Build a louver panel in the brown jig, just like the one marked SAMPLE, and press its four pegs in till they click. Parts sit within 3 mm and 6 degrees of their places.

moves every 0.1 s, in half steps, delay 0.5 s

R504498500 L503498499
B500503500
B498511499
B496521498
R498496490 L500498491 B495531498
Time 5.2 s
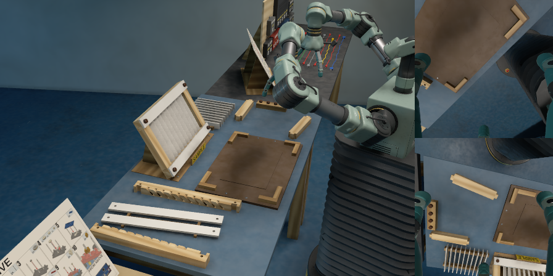C530 R614684725500600499437500422142t500418647i571541647m429541647e675644753 L577684653500600500562500578142t500582647i571459647m429459647e569651589

B494540498
B492549497
B491555496
B490559496
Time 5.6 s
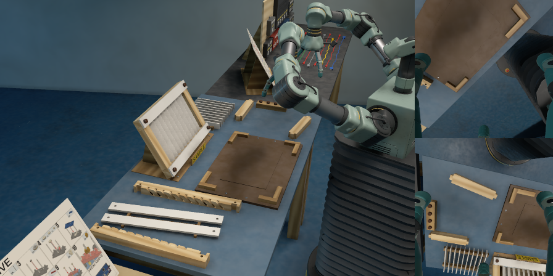C530 R613684722500600499437499422142t500418647i571541647m429541647e673644749 L575684651500600499563500578142t500582647i571459647m429459647e567651585

B490562496
B490563496
B490562496
B490559496
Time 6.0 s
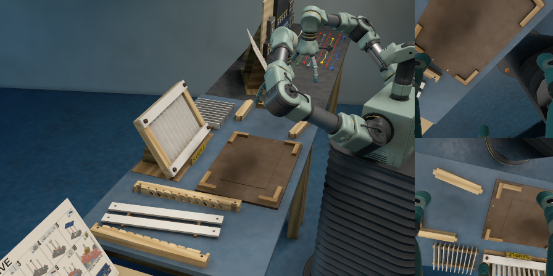C530 R604684706500600499437500423142t500418647i571541647m429541647e666644737 L566684635500600500563500577142t500582647i571459647m429459647e560651573

B491554496
B492548497
B494540497
B495530498
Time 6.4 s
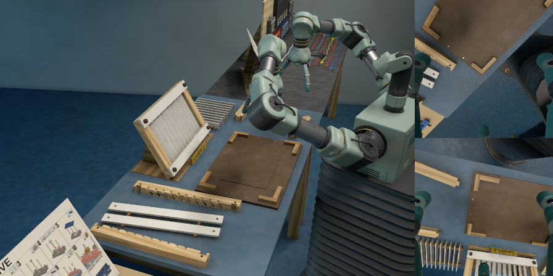C530 R591683684500600499436500423142t500418647i571541647m429541647e655644714 L553684613500600500564500577142t500582647i571459647m429459647e545651551

B497520499
B498510499
hold
hold
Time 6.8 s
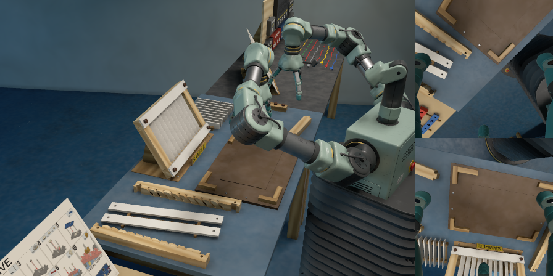C530 R580683664500600500435500424142t500418647i571541647m429541647e644644694 L541684594500600500565500576142t500582647i571459647m429459647e533651532

hold
hold
hold
hold
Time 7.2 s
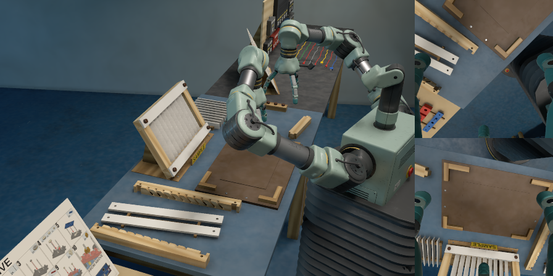C530 R577684659500600500434500424142t500418647i571541647m429541647e640645686 L537684589500600500565500576142t500582647i571459647m429459647e527651525

hold
hold
R517510516500496500500 L495504496500490500500t500498500i498501500m502501500
R530522531500490500500 L486512487500478500500t500490500i491505500m509505500
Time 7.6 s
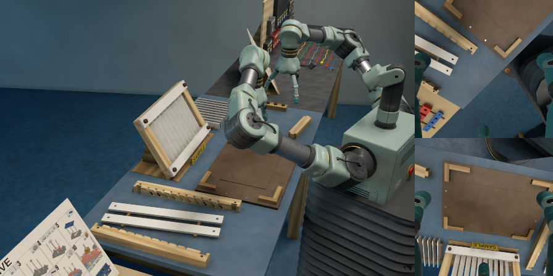C530 R577684659500600499434500424142t500418647i571541647m429541647e639644685 L538684589500600500565500576142t500582647i571459647m429459647e527651525

R545540551500482500500 L476518480500468500500t500488500i490506500m510506500
R557550565500476500500 L470522478500462500500t500489500i490506500m510506500
R567560576500474500500 L467526476500458500500t500492500i491505500m509505500
R573564581500472500500 L465528476499454502500t500494500i490506500m510506500
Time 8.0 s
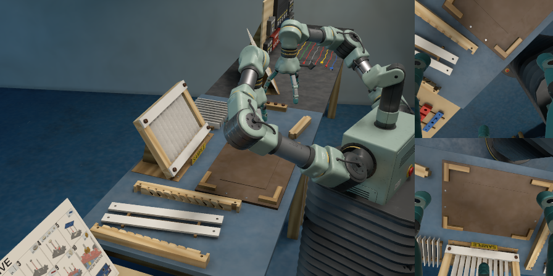C530 R577684659500600499435500424142t500418647i571541647m429541647e639644685 L538684589500600500565500576142t500582647i571459647m429459647e527651524

R576566584500472500500 L462530472499450502500t500495500i490506500m510506500
R576566584500470500500 L462530472499450502500t500495500i490506500m510505500
R576566584501470498500 L461532470500448500500t500494500i490506500m510506500
R574566583501470498500 L461532470500448500500t500492500i490506500m510506500
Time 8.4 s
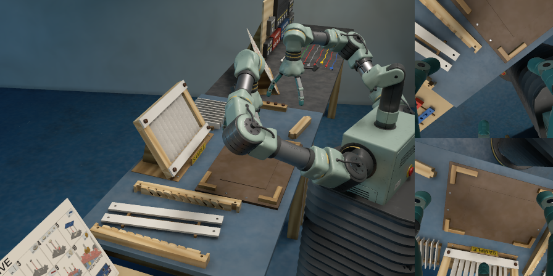C530 R584690666500600500442500419142t500418647i571541647m429541647e645648691 L533687586501600500552499586122t500569647i560466647m440466647e527654522

R572564580501472498500 L459532469500448500500t500491500i490505500m510506500
R565558575500474500500 L458530471499450502500t500491500i496502500m504502500
R556548562500478500500 L458530471499450502500t500491500i496502500m504502500
R544538548500484500500 L460530471499450502500t500492500
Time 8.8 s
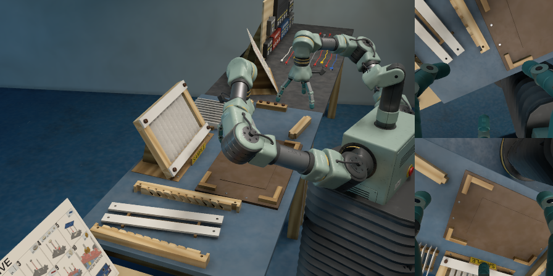C530 R597702681500600500457500410142t500418647i571541647m429541647e663657701 L526693582500600500524500597097t500561647i547473647m453473647e525659516

R528522530 L460530471500448500500t500498499i495503499m505503499
L459532469500448500500t500487498i481511495m519511495
L459532469500448500500t500497499i497502499m503502499
R503500499 L459532469501450503500t500498501i504498501m496498501
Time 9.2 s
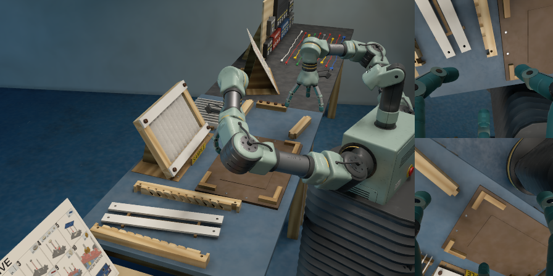C530 R606711692500600500470500405142t500418647i571541647m429541647e673663705 L520697578500600500499500600079t500552647i539477647m461477647e525663512

L458532471501450503500t500503501
L458530471499450502500
L460530471500448500500
L460530471500448500500
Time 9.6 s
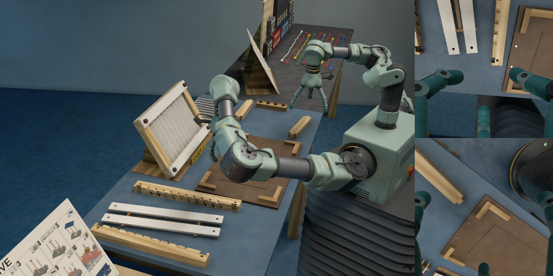C530 R611715697500600500475500403142t500418647i571541647m429541647e679666706 L513702573500600500471500596057t500542646i529483645m471483645e524668509

L461532470500448500500
L459532469499450502500
L458530471499450502500
L458530471499450502500
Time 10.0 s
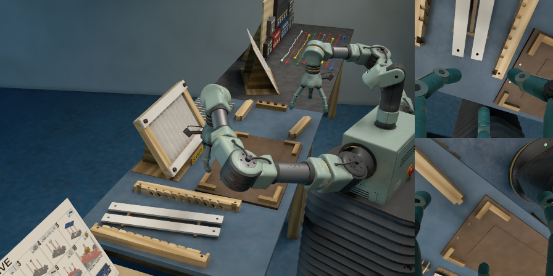C530 R611715697500600500475500403142t500418647i571541647m429541647e680667706 L506708569500600500446500584069t500543647i536479647m464479647e524672505

L460530471500448500500
L460530471500448500500
L461530470500448500500
L459532469499450502500
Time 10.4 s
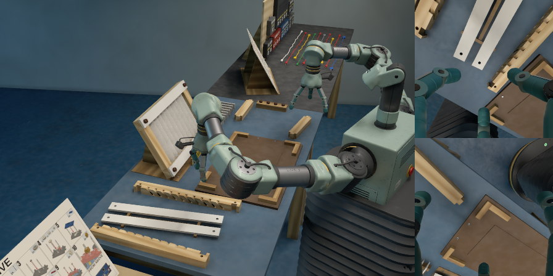C530 R611715697501600500475500403142t500418647i571541647m429541647e680667706 L499713565500600500425500566069t500543647i537479647m463479647e524676502

L461532470499450502500
L460530471499450502500
L460530471499448502500
L458530471502448501500
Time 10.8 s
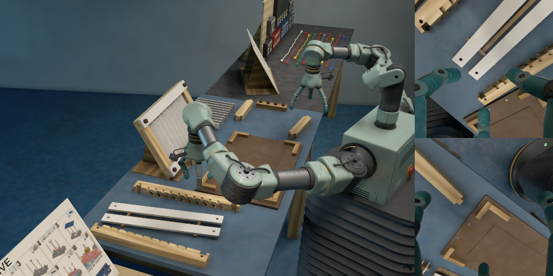C530 R611715697501600500475500403142t500418647i571541647m429541647e680667706 L492719560500600500408500539069t500543647i537479647m463479647e524680500

L460530471500448500500
L460530471500450500500
L460530471499450502500
L460530471499450502500
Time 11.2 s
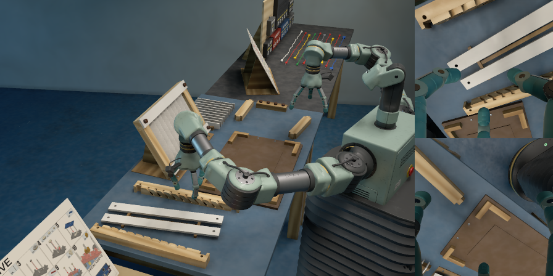C530 R611715697501600500475500403142t500418647i571541647m429541647e680667706 L486724556500600499401500516069t500543647i537479647m463479647e524683499

L458530471499448502500
L461530470499448502500
L460530471499448502500
L460530471502450501500
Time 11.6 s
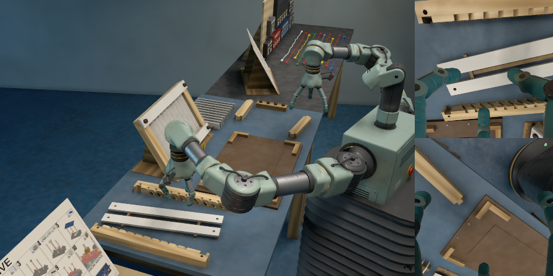C530 R611715697501600500475500403142t500418647i571541647m429541647e680667706 L479729551500600500401500488070t500543647i537479647m463479647e524686499

L460530471502450501500
L460530471502450501500
L460530471499448502500
L460530471499448502500
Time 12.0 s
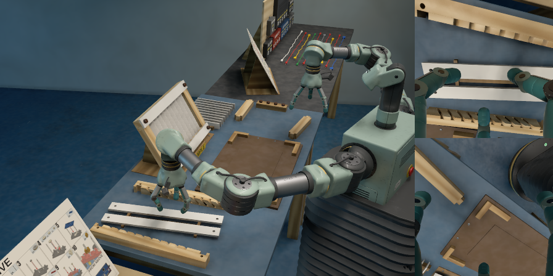C530 R611715697501600500475500403142t500418647i571541647m429541647e680667706 L471735546500600499410500457070t500543647i537479647m463479647e523689500

L460530471499448502500
L461530470500450500500
L464528473499454502500
L469524477499458502500
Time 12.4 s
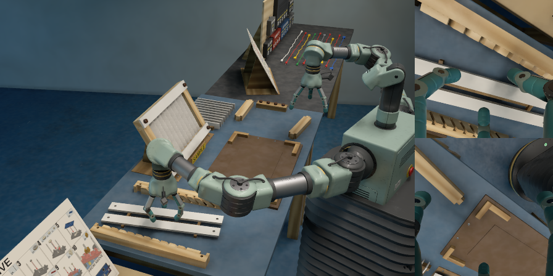C530 R611715697501600500475500403142t500418647i571541647m429541647e680667706 L464740542500600500425500434070t500543647i537479647m463479647e522691502

L472520479499462502500
L477518483500468500500
L484510486500478500500
hold
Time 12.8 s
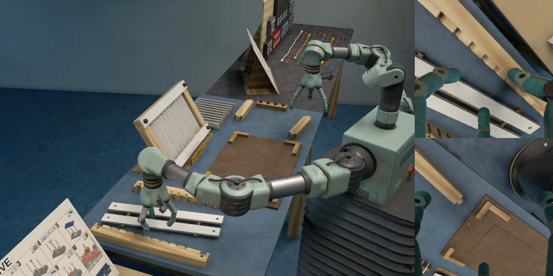C530 R611715697501600500475500403142t500418647i571541647m429541647e680667706 L458745538500600500443500418070t500543647i537479647m463479647e521693505

hold
L503498499
hold
hold
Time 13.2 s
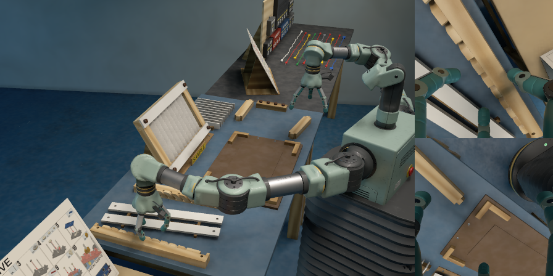C530 R611715697501600500475500403142t500418647i571541647m429541647e680667706 L453749535500600500461500408070t500543647i537479647m463479647e519695509

hold
L504496500
R504496500 L506494501
R506496501 L507492499
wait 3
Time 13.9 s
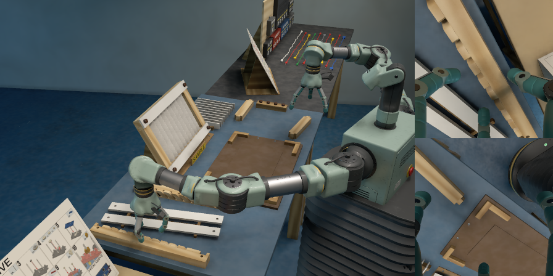C530 R611715697501600500475500403142t500418647i571541647m429541647e680667706 L452749535500600500464500407070t500543647i537479647m463479647e519695511

hold
L503508503
L505522504502498501500
L505532504
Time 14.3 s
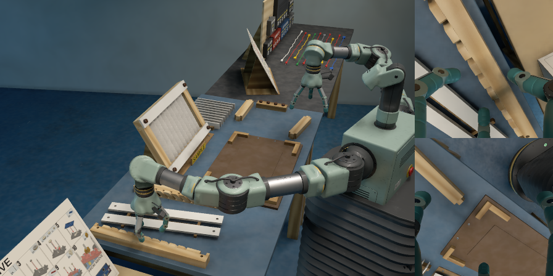C530 R611715697501600500475500403142t500418647i571541647m429541647e680666706 L453749534500600500464500407070t500543647i537479647m463479647e519695510

L504536502
L504536502
L504538502
L504538502
L504534500
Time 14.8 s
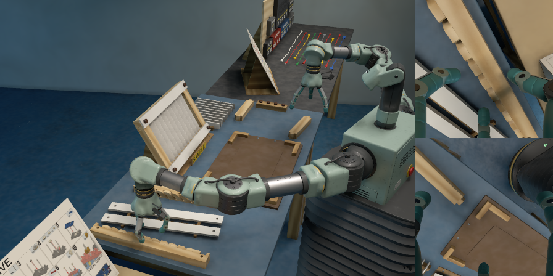C530 R611715697501600500475500403142t500418647i571541647m429541647e680666706 L453752535500600500464500407070t500543647i537479647m463479647e519697510

L504524500
hold
hold
Lt500496500i496502500m504502500
